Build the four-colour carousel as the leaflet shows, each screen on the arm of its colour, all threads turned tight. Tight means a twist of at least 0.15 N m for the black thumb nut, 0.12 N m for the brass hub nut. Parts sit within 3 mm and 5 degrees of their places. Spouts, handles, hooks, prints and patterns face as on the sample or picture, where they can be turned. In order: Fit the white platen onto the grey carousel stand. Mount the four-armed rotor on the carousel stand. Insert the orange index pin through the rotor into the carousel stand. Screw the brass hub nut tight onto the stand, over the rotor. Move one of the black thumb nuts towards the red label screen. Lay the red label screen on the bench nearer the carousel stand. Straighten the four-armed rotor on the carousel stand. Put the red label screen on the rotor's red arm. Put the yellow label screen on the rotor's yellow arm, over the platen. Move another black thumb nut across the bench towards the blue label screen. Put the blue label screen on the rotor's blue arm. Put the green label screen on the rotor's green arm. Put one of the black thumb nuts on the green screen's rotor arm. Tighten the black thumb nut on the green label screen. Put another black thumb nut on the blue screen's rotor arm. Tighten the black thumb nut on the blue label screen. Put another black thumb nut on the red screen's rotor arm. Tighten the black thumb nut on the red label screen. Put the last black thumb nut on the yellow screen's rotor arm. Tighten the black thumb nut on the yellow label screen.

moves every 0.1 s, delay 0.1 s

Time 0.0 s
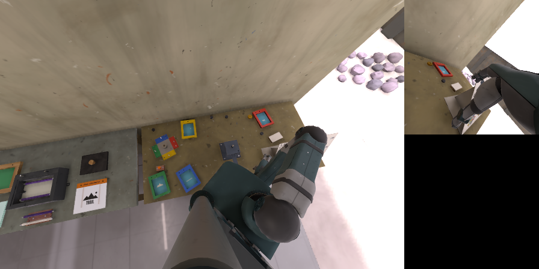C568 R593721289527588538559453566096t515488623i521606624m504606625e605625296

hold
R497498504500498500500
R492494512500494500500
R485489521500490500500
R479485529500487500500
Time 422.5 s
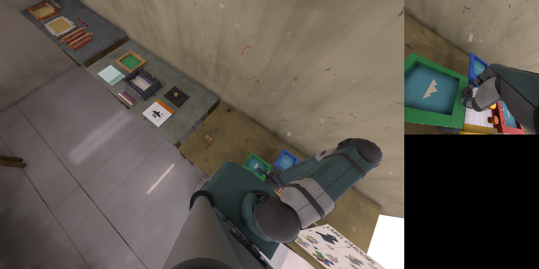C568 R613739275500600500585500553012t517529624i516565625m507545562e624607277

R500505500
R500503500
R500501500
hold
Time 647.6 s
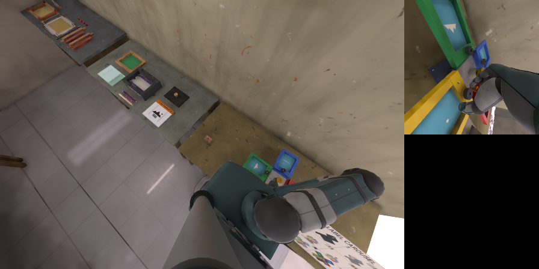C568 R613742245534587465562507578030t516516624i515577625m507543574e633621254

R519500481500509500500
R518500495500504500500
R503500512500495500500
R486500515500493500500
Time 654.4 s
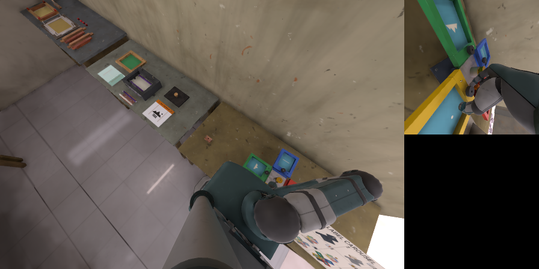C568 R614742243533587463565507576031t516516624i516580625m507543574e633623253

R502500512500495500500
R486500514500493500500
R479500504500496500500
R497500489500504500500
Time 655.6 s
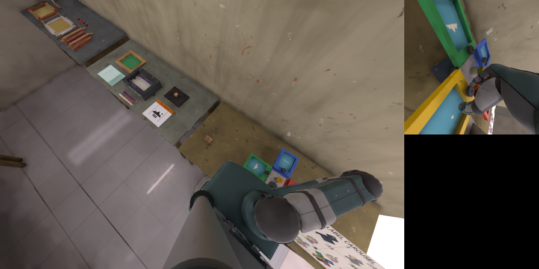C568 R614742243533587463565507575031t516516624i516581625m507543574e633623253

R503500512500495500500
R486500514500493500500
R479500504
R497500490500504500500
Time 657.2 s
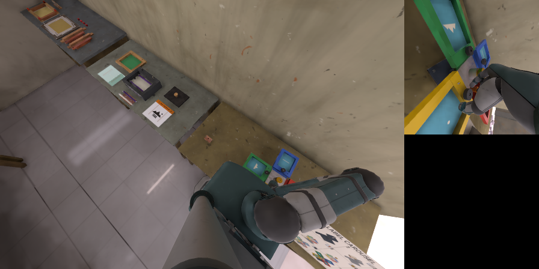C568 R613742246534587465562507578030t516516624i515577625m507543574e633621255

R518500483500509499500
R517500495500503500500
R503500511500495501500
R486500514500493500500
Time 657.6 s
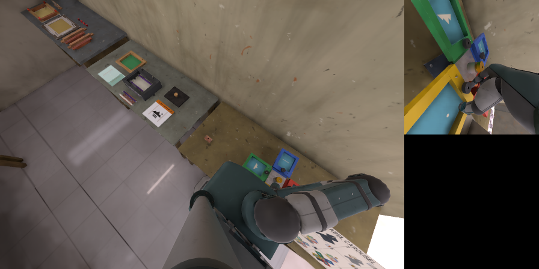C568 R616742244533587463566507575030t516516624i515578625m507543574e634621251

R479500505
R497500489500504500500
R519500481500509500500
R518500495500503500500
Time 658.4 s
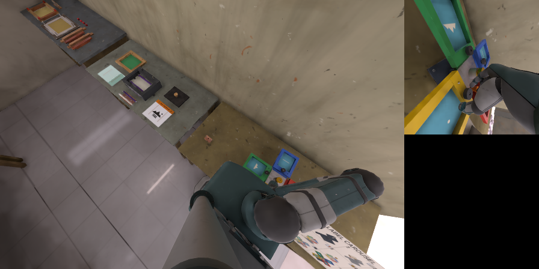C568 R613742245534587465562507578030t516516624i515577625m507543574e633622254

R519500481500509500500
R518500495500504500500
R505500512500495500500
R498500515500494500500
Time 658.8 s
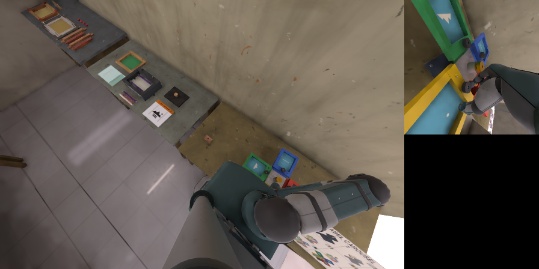C568 R616742244533587463566507575030t516516624i515578625m507543574e634621251

hold
hold
hold
hold
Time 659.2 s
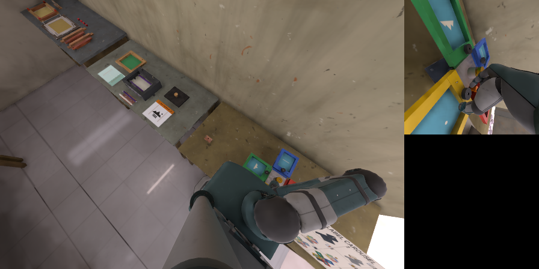C568 R616742246534587464563507577030t516516624i515577625m507543574e633620255

R500501501502502499500t500505500i500495500
R501502500504504498500
R501502499505505498500t500501500i500499500
R501502499504504498500t500506499i500495499m500500499
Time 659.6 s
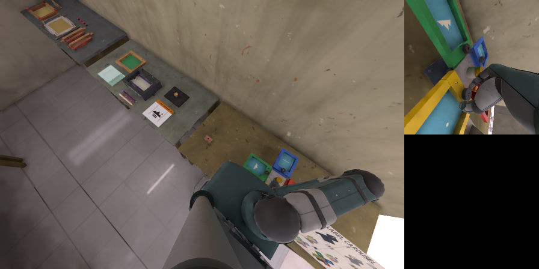C568 R617743246534588466566503575024t516520624i515573625m507543574e633622254

Rt500502500i500499500m499500500
Rt500507499i501492499m500500499
Rt500499500i500501500m500500501
Rt500505499i500495499m500500499
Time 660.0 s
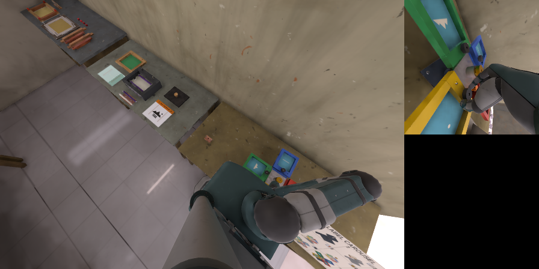C568 R617743246534588468568500573018t516524624i516569625m506543574e633624253

Rt501512498i501489498m500500497
Rt501520495i502481495
Rt501519495i502483495m500500497
Rt501521494i502483494m500500497
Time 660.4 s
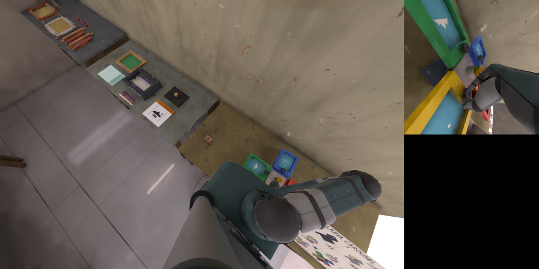C568 R617743246534588468568500573012t516527624i516564624m506543571e633624253

Rm500500497
Rm500500497
Rm500500497
Rm500500497
hold
Rm500500497
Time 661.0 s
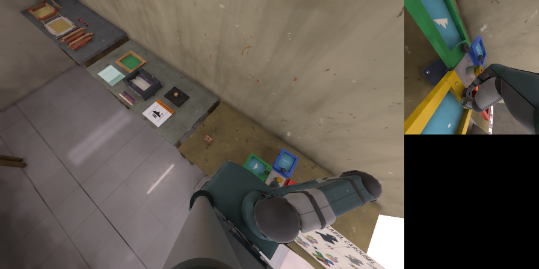C568 R617743246534588467568501573012t516527624i515564624m507543565e633624253

R501499500501501501500
R501499500503504502500
R501499500505507504500i503483495m500501499
R502499500507510505500
R502499500508512506500
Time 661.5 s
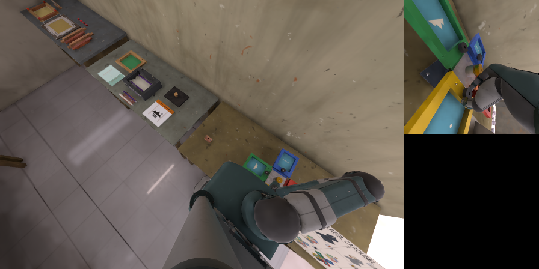C568 R617743246530590469572500569012t515527624i515564624m507544563e634622252

R502499499508512506500
R503499499508513506500
R502499498509514506500
R502499498509514505500
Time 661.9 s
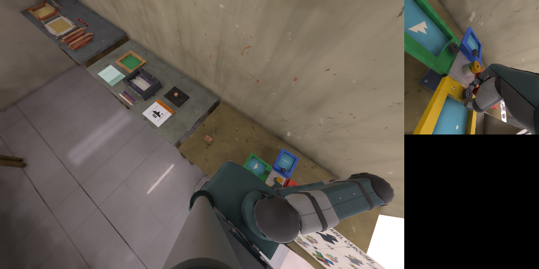C568 R617743246516596476583499555012t513527624i516563624m507544563e635618250

R502499498508514504500t507521494m500501500
R502499497508514504500
R502499497508514504500
R501499497508514503500
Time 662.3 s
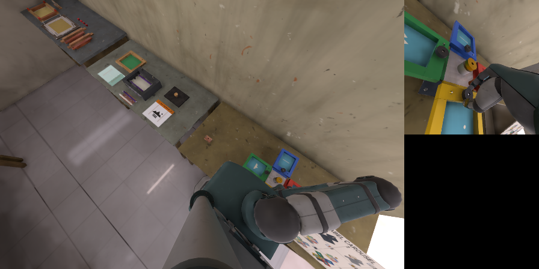C568 R617743246506599487593499537012t511527624i517563624m507545563e635616247

R501499497508513502500t509521494i501485495
R501499498506510501500
R501500498504507501500t510521493
R501500498503505501500
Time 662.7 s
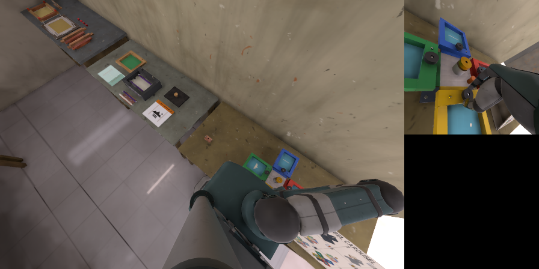C568 R617743246501600497598499520012t511527624i516563624m507545563e636615245

hold
Rt511521493
hold
hold
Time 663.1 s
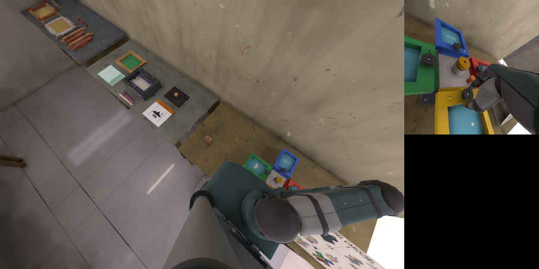C568 R617743246500600500599500516012t511527624i516563624m507545563e636615244

R500499499502503500500
R500499498504506501500
R501500497506509501500t511522493i502486495
R501500497507511501500
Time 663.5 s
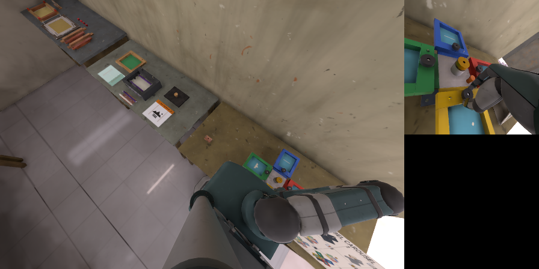C568 R617743246500600502599500512012t512527624i516563624m507545563e636615244

R501499497507512500500
R501500497507511500500
R501500497505509500500t512521493
R501500498503506500500
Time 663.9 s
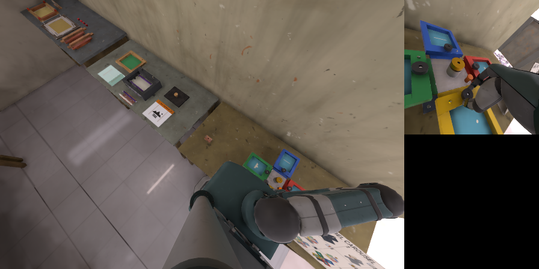C568 R617743245501599512600500497012t512527624i517563624m507545563e636617242

R501500498502503500500
hold
Rt513522493
hold
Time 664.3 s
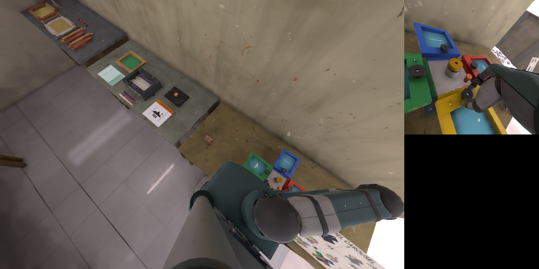C568 R617743245501599515600500492012t513527624i517563624m507545563e636617242

hold
R501500498502504500500
R501500498505507499500
R501500498507510498500
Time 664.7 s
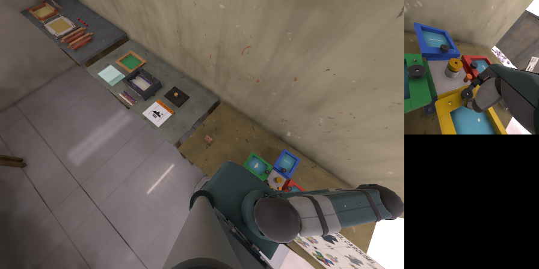C568 R617743245501599516600500490012t514527624i517563624m507545563e636618241

R501500497508512498500
R501500497509513498500
R502500497508512498500
R502500497506509498500
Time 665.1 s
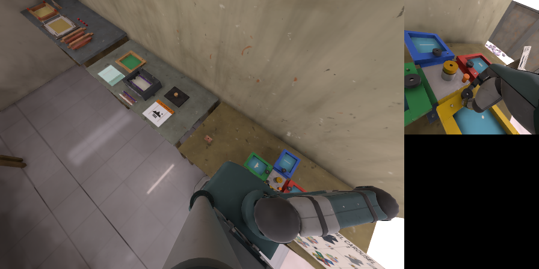C568 R617743245508596528596500473013t513527624i517563624m507545563e636622240

R502500497505507498500
hold
hold
R500500500500500500500
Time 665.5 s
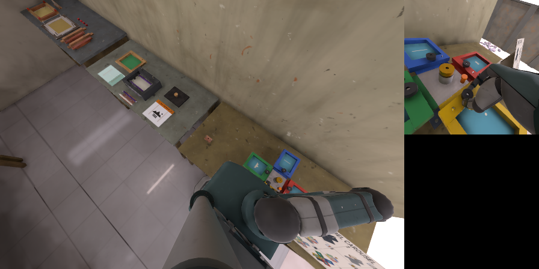C568 R617743245512594533594500467013t513526624i517563624m507545563e636624239

hold
R501500499
hold
Rt512519494i501488496
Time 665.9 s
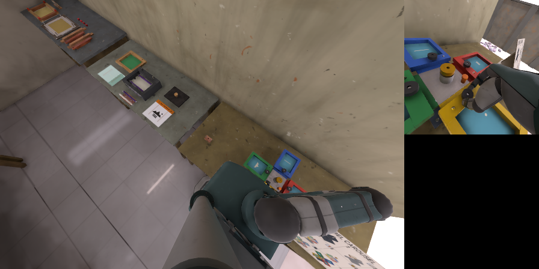C568 R616743246511594533595500468013t513527624i517563624m507545563e636624240

Rt505508499i500495499
Rt500499500i500501500
Rt500497500i500503500
Rt501496500i500505500
hold
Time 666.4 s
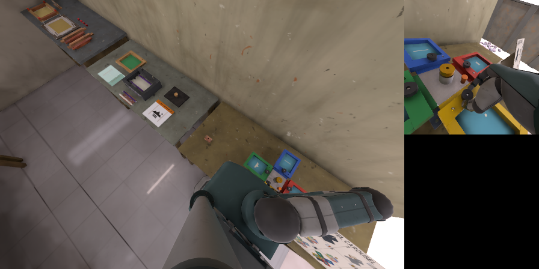C568 R617743245512594533594500467017t512523624i517565624m507545563e636624239

Ri500502500
hold
hold
R500500500498498501500
R501499500496495501500
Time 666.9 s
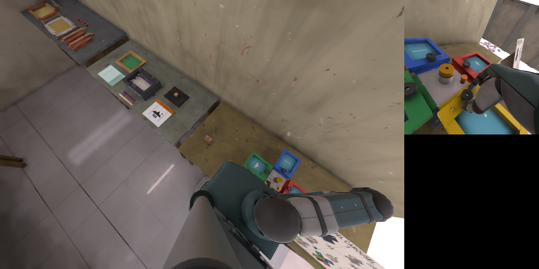C568 R617743245512594533594500467020t513521624i517568624m507545563e636624239

R501499502494492501500t501499500i500502501m500499504
R501499504492488502500i499502501m500499505
R501499504490486502500t501500500m500499505
R500499503489485502500i499502500m500499505
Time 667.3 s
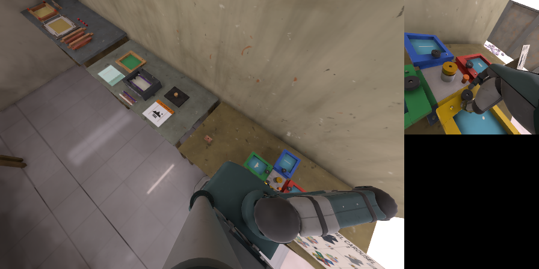C568 R617743246506597525598499478021t514521624i516570625m507544566e636621241

R500499503489484501500m500499505
R500499503489484501500m500500505
R500500503490485500500t501500500i500501500
R500500503490485499500m500500502
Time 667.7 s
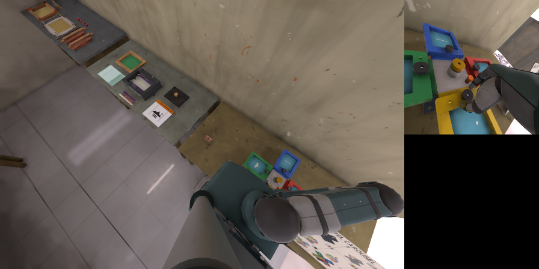C568 R617743246500599510600499501021t514521624i515571625m507543572e636616244

R500500502490484499500
R500500502490484498500
R499500502490484497500
R499500502490484497500
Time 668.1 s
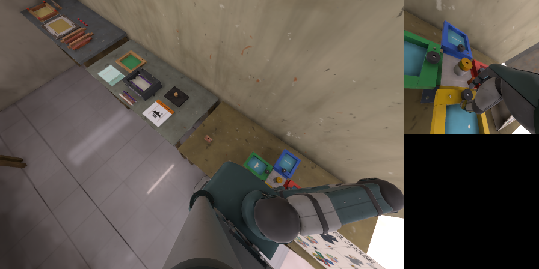C568 R617743246502600495597499525022t515521624i516572625m507543574e635615247

R499500502490484497500
R499500502491485496500
R498500502491485495500
R498501502491485494500
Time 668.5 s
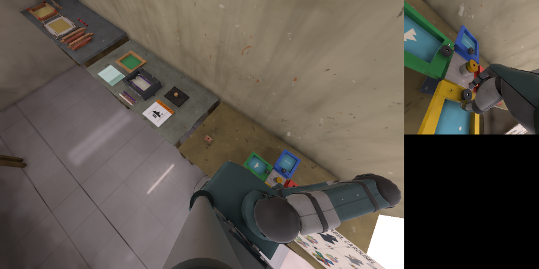C568 R617743247510598482588500547022t515521624i516572625m507543574e635616250

R498501502491486494500
R498501501492488494500
R499500501495491495500
R499500501496494497500
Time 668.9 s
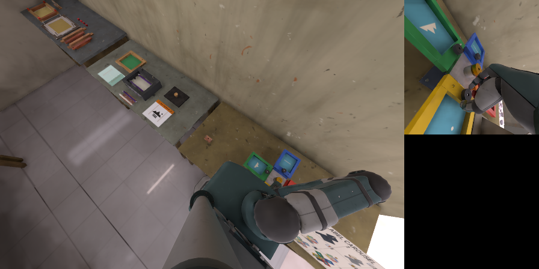C568 R616743247523593473577500564022t515521624i516572625m507543574e634619252

hold
hold
Rt500503500i499497500
Rt500504500i499495500
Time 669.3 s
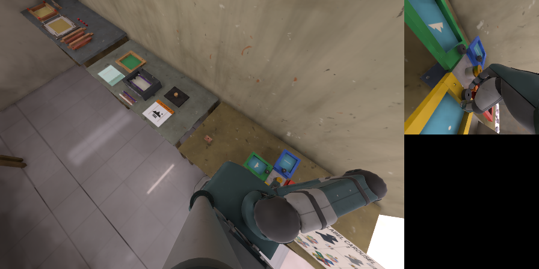C568 R616743247527592471573500568022t515521624i515572625m507543574e633621253

Rt500504500i500495500
Rt500504500i500495500
Rt500499500i500495500
Ri500495500
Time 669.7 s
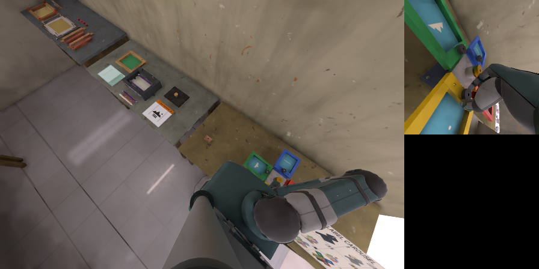C568 R616743247527592471573500568016t515524624i515566625m507543574e633621253

Ri500495500
Ri501494500
Rt500504500i500496499
Rt501512498i502489496m500500498
Rt502520495i503482493m500500497
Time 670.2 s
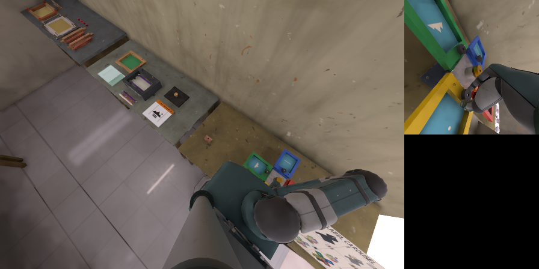C568 R616743247527592471573500568014t515523624i515562626m507543574e633620253

Rt502522494i504479492m500500497
Rt502523493i504478491m500500497
Rt502522494m500500497
Rm500500497
Rm500500497
hold
Rm500500497
hold
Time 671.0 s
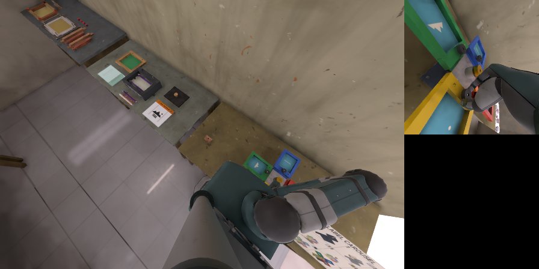C568 R616743247527592471573500568012t515525624i516561625m507544566e633621253

Rm500500497
R500500499
hold
Ri504479492m500501499
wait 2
R500500500502503501500
R501500500504506503500
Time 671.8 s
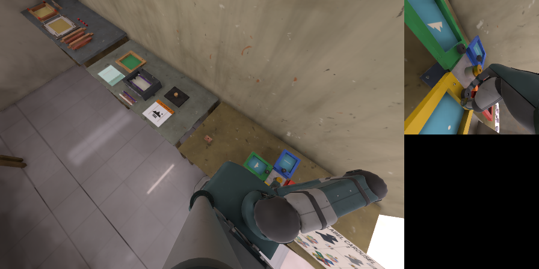C568 R616743247527592471573500568012t516526624i518561625m507545563e633620253

R501500500506509505500
R501500499507511506500
R502500499508513506500
R502499499509514505500
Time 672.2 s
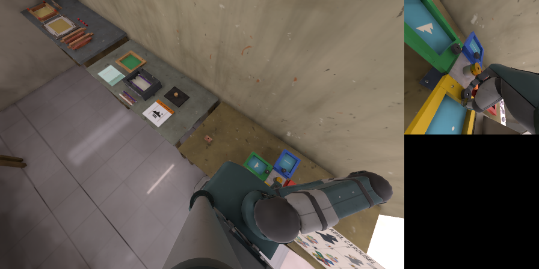C568 R617743247518595476581500558012t514526624i518561626m507545563e634618252

R502499498509514505500t506522493
R501500498508514505500
R501500498509514504500
R501499497509515503500t509523493
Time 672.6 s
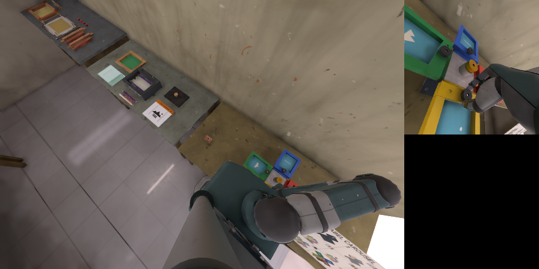C568 R617743247507599486592500540012t511525624i519560625m507545563e635615249

R501499497508514503500
R501500497507512502500t512523493
R501500497505509501500
R501500497504507501500t515524493
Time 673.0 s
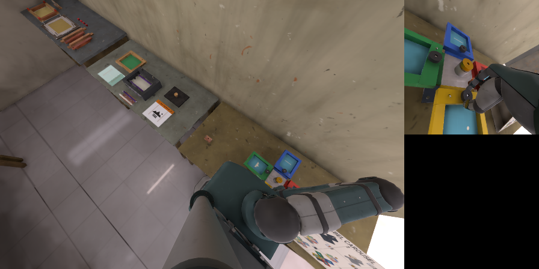C568 R617743247501600497598499522012t508525624i519560625m507545563e635615247

hold
Rt517524493
hold
hold
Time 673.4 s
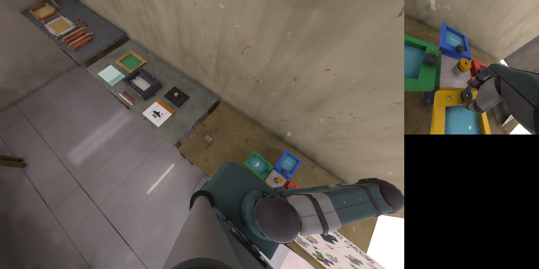C568 R617743247500600501599500516012t509525624i519560625m507545563e636615246

hold
R501500500497497499500
R501500501495493499500
R501500500494491499500
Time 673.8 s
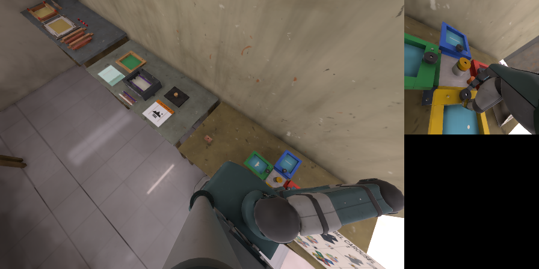C568 R617743247501600499598499518012t512525624i519559625m507545563e636615246

R502500500493490499500
R502500501494491498500
R501500501495493498500
Rt510525492i501482493
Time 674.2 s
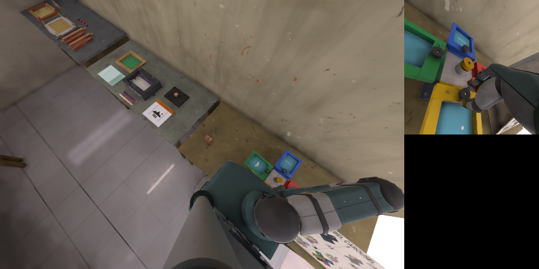C568 R617743246503599490595500531013t516524625i519559625m507545563e635615247

R501500501499499500500
hold
hold
R500500501
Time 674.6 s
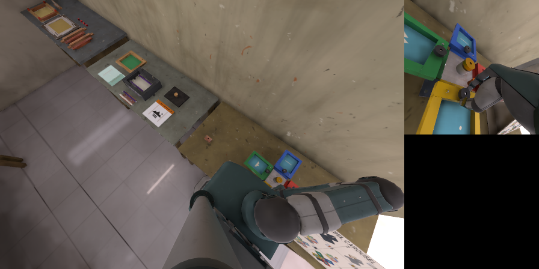C568 R617742246504599488594500535013t518524625i519559625m507545563e635614248

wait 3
Rt505515496i500488495
Rt501503500i500498500
Rt500498500i500502500
Rt501496500i501504500
Rt501494500i501511500m500500502
Rt500492500i499515500m500499506
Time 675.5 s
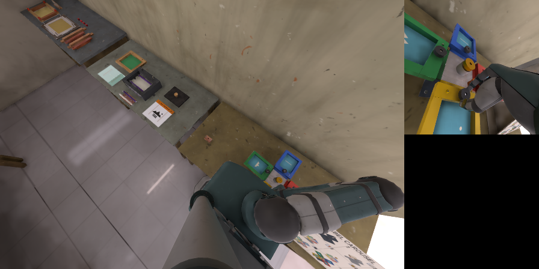C568 R617742246504599488594500535017t517521625i519561625m507545563e635614247

Rt498496500i497511500m500498507
Rt498501500i497505500m499499507
Rm499500505
Rt499503500i499500500m500501504
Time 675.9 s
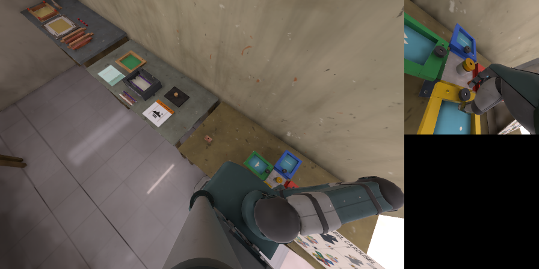C568 R617743246504599488594500535028t516516625i517575626m507543570e635614247

hold
hold
Rm500500501
R500499500
R500492501
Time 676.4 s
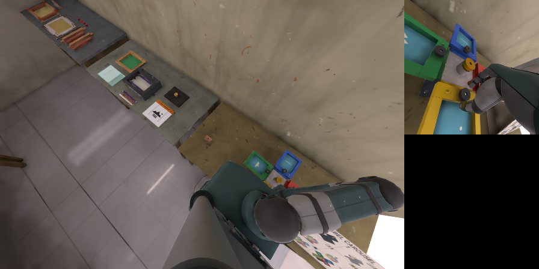C568 R617742246504599488594500535026t515519625i516575626m507544574e635614247

R500483503500499500500t500504500i500497500
R495478513500495500500t500506499i500495499m500500499
R488477525501490501500t500503500i500497500m499500500
R482482535502486501500t500507499i500494499m500500499
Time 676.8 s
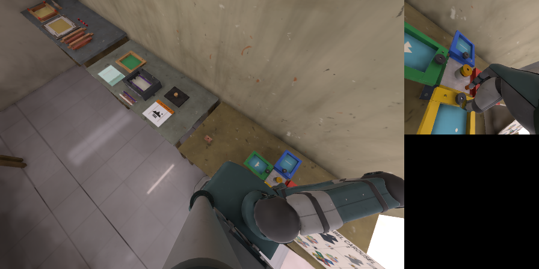C568 R616735250505599489592500540020t515522624i516571625m506544574e635609251

R477489540502484501500t500499500i499500500m500500501
R473499540502483501500t500499500
R471507537502483501500m500500501
R473516531502485501500
